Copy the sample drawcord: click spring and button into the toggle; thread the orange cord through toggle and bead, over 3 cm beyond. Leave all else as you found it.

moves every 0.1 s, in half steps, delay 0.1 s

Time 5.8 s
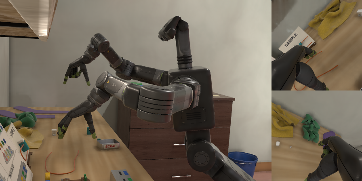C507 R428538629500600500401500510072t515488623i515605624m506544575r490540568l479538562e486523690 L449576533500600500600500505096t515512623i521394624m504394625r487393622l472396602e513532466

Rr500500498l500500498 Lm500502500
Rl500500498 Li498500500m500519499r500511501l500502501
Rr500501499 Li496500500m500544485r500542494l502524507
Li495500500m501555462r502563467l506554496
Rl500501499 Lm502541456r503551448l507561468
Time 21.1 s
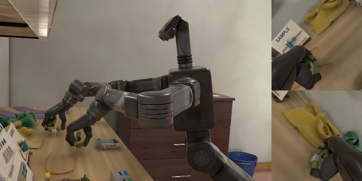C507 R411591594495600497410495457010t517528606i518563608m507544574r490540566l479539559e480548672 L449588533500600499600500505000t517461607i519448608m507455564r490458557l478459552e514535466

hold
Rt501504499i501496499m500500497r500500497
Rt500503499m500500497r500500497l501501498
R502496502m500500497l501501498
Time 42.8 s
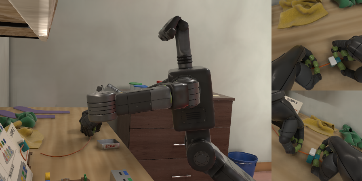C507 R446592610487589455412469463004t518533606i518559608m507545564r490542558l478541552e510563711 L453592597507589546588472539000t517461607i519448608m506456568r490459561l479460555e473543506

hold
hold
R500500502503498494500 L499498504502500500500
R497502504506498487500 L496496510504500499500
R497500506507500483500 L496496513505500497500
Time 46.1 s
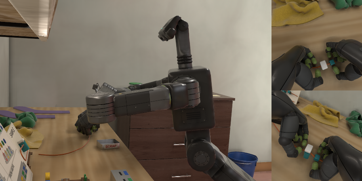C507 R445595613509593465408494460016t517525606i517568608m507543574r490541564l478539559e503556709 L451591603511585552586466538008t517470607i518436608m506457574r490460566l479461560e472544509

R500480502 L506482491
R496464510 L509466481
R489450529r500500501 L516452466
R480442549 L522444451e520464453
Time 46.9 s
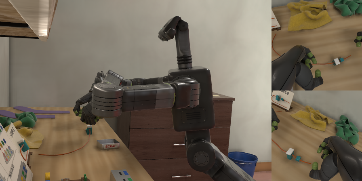C507 R439578629509593464408493460016t517525606i517568608m507543574r490541566l479540559e507547715 L457574587510585552586466538008t517470607i518436608m506457574r490460566l479461560e479535494

R495486515 L509486485
hold
hold
hold
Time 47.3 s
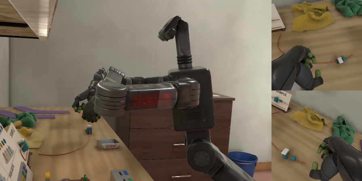C507 R438577631509593465408494460016t517525606i517568608m507543574r490541566l479540559e508546716 L458572585511585552586466538008t517470607i518436608m506457574r490460566l479461560e480534492

hold
hold
hold
hold
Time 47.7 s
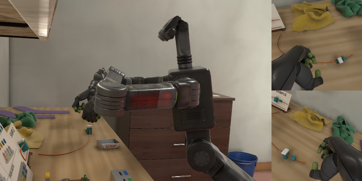C507 R438577631509593465408494460016t517525606i517568608m507543574r490541566l479540559e508546716 L458572585511585552586466538008t517470607i518436608m506457574r490460566l479461560e480534492

hold
hold
hold
hold
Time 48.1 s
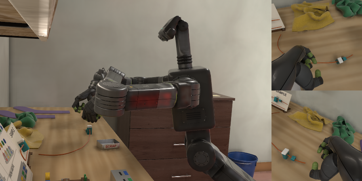C507 R438577631509593465408494460016t517525606i517568608m507543574r490541566l479540559e508546716 L458572585511585552586466538008t517470607i518436608m506457574r490460566l479461560e480534492

done
